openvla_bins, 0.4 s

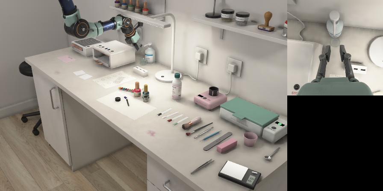R -26 -289 1938, 38 55 74, 74 30 -60, 28. Base. Camera 1511, -1 -89 -46

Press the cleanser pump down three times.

157 85 144 148 155 122 0 128 128 128
